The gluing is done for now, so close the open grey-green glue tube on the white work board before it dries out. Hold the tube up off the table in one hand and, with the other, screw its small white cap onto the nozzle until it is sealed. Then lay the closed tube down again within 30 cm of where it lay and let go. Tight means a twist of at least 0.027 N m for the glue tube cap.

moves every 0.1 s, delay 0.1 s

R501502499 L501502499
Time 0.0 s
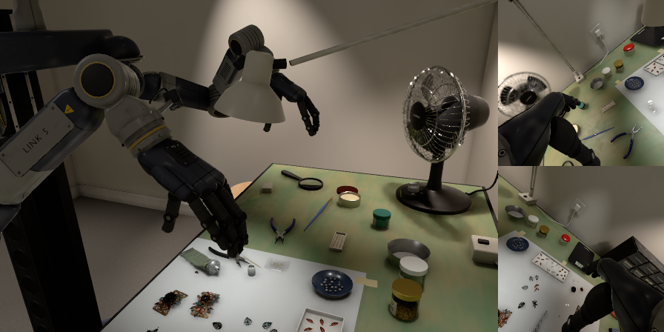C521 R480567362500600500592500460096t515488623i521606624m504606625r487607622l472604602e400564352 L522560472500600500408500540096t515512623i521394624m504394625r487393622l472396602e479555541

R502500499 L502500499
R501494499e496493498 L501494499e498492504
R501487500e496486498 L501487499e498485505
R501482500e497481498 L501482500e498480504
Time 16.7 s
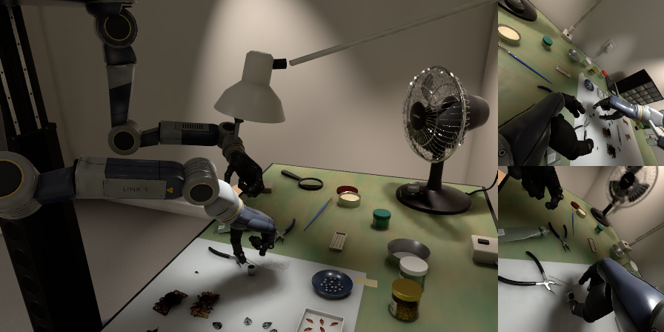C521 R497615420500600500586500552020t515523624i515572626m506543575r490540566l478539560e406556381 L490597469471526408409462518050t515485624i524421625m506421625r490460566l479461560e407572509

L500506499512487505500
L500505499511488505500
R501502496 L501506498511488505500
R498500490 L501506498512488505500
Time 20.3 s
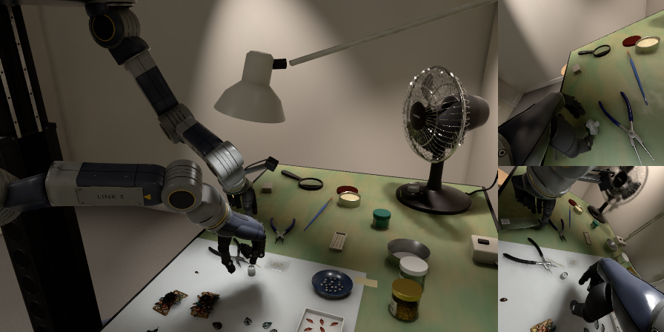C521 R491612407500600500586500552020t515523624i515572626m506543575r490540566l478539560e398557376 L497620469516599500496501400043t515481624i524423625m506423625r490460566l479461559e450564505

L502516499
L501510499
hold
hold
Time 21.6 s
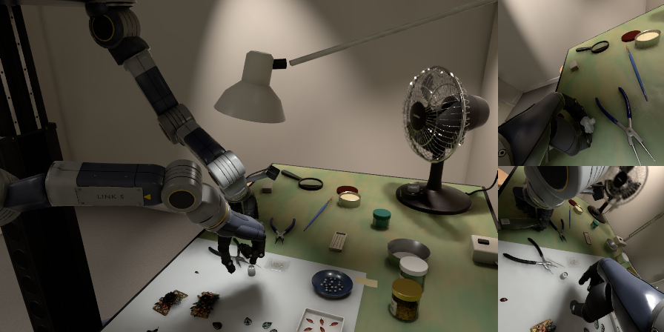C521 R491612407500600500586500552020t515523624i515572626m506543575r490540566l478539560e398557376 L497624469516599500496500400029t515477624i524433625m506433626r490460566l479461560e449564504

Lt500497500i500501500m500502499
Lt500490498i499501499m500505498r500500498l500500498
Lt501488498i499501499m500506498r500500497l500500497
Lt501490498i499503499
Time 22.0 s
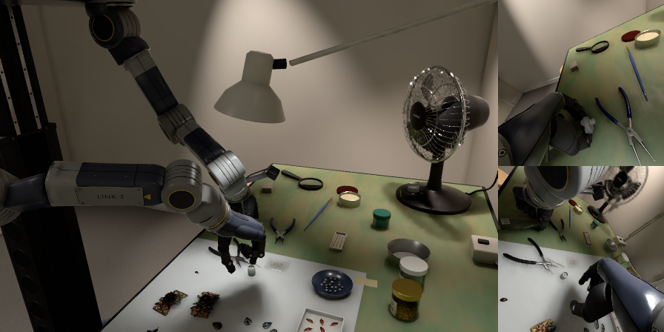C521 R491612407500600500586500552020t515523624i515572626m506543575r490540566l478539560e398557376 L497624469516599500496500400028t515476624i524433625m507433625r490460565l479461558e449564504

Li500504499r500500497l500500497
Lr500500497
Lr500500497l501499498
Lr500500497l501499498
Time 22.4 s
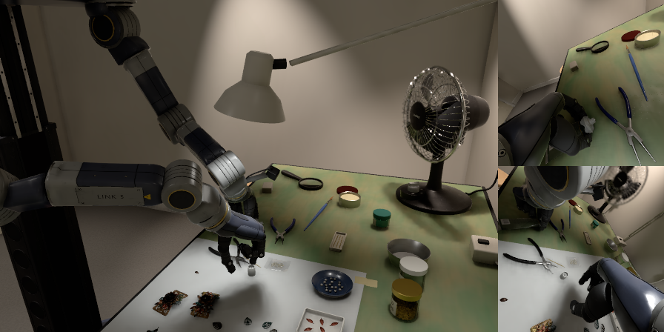C521 R491612407500600500586500552020t515523624i515572626m506543575r490540566l478539560e398557376 L497624469516599500496500400027t516476624i524433625m507434625r490460561l479461555e449564504

L502501499
L502492499r500499497l500500498
L502482499499500500500
L501472499497502499500
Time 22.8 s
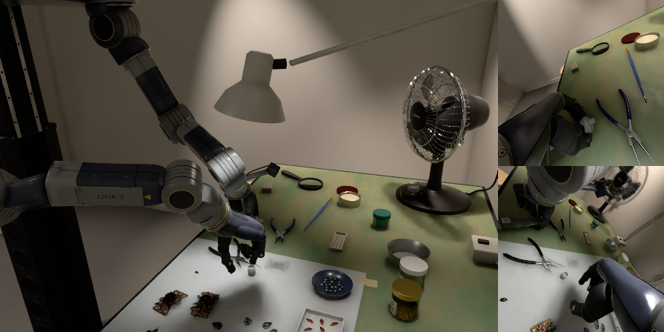C521 R491612407500600500586500552020t515523624i515572626m506543575r490540566l478539560e398557376 L497619469516599499495500400027t516476624i524434625m507434625r491460558l479460553e449564505

L500468500496505498500r499499499l500499499
L499476501493509497500
L499489502490512496500
L499495501489512496500r500499499l500499499
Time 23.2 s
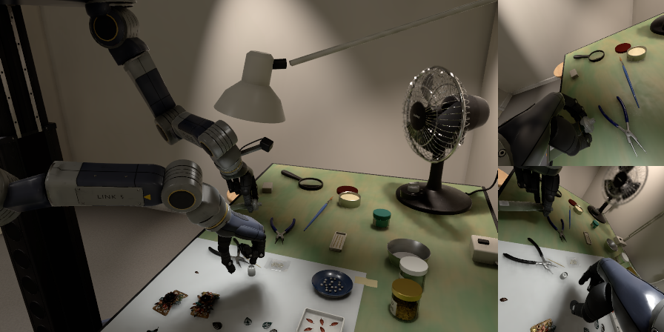C521 R491612407500600500586500552020t515523624i515572626m506543575r490540566l478539560e398557376 L497608469520597486483489402027t516476624i524434625m507434625r490459557l479459552e443567513

L499497500489512496500
L499498500489513495500
L499498500489513495500
L499498500488513495500
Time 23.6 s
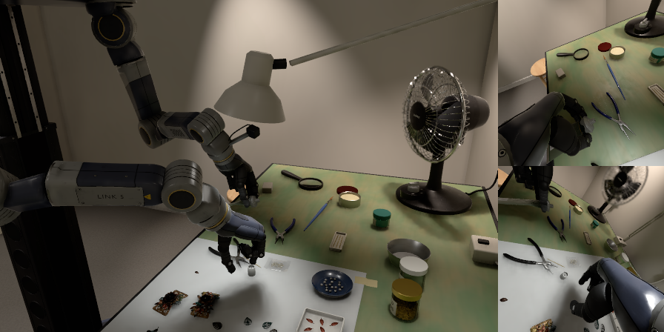C521 R491612407500600500586500552020t515523624i515572626m506543575r490540566l478539560e398557376 L495606469521591465463474411027t516476624i524434625m507434625r490458556l478458551e426571518

L500497499488513495500
L501497500489512495500
L501498501489512495500
L500498500489512495500e448492467
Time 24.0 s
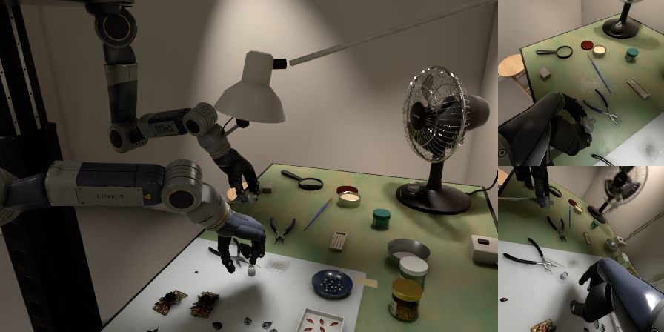C521 R491612407500600500586500552020t515523624i515572626m506543575r490540566l478539560e398557376 L495604469518582445445462426027t516476624i524434625m507434625r490458556l478458551e405572511

L499498500489512496500
L500498501489513496500
L500498501489513495500
L500498500488513495500
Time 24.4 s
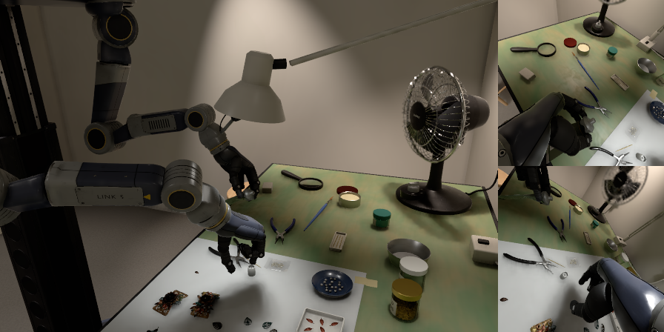C521 R491612407500600500586500552020t515523624i515572626m506543575r490540566l478539560e398557376 L493602469511570429429455445027t516476624i524434625m507434625r490458556l478458551e395570504

L500498499488513495500
L501499500489513495500
L501499500489513496500
L501498500488513496500
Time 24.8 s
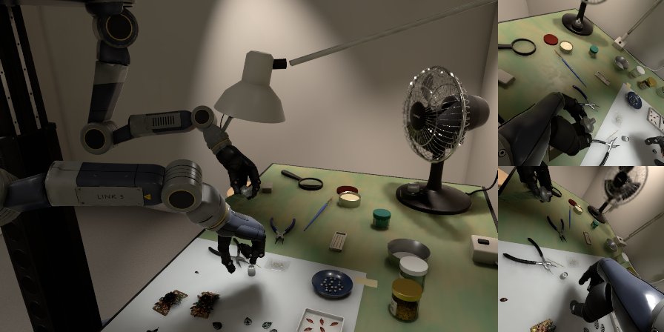C521 R491612407500600500586500552020t515523624i515572626m506543575r490540566l478539560e398557376 L493600469500556417418453468027t516476624i524434625m507434625r490458556l478458551e395570503

L501498500488512495500
L500498500489512495500
L500498499489513496500
L501498499488513496500
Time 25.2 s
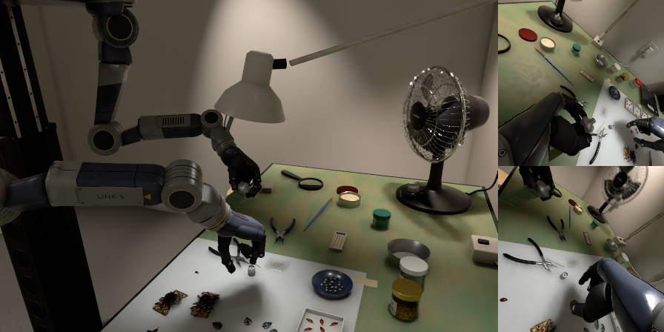C521 R491612407500600500586500552020t515523624i515572626m506543575r490540566l478539560e398557376 L492598469486541410411455493027t516476624i524434625m507434625r490458556l478458551e400571504

L501498500488513496500
L501498499488513495500
L501498499489513495500
L501498499489513496500
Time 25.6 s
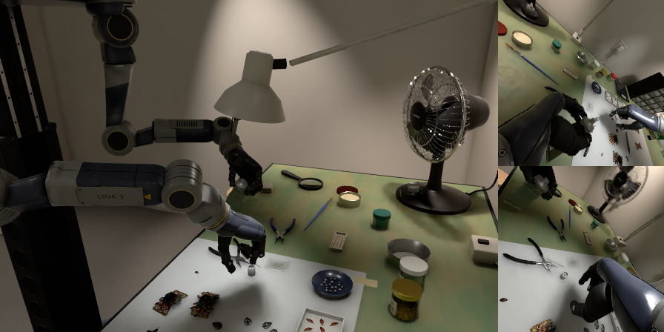C521 R491612407500600500586500552020t515523624i515572626m506543575r490540566l478539560e398557376 L491596469470526408409463519027t516476624i524434625m507434625r490458556l478458551e408573509

L501498499488512496500
L501498499488512496500
L501498499489513496500
L501498499489513496500
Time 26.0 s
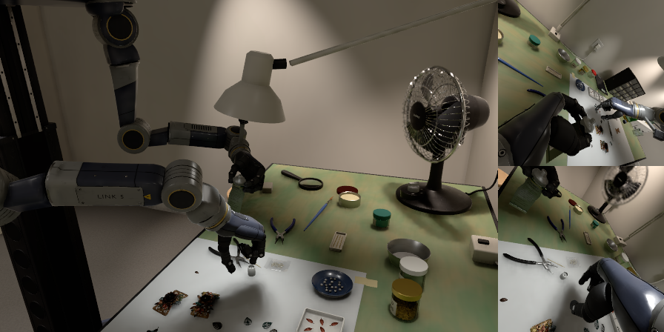C521 R491612407500600500586500552020t515523624i515572626m506543575r490540566l478539560e398557376 L490594469454512412413474542027t516476624i524434625m507434625r490458556l478458551e418573515

R502503500 L501499498489513495500
R504505506 L500499498489513495500
R507508514 L501498498489512496500
R510509520 L502498499490511497500
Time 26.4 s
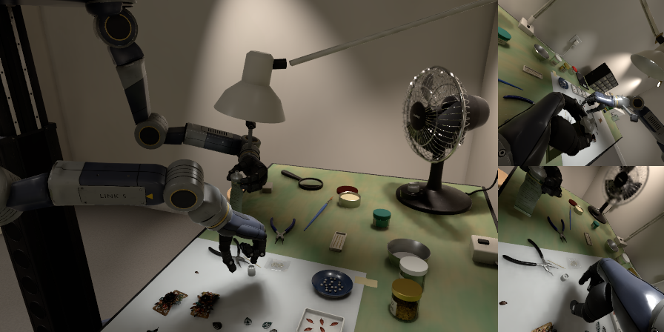C521 R493613411500600500586500552020t515523624i515572626m506543575r490540566l478539560e400557378 L489591469438501421422489561027t516476624i524434625m507434625r490458556l478458551e429571520

R512510523 L501499499491509497500
R510509520 L501500499493507497500
R507507514e501501502 L501501499495506498500
R505505506
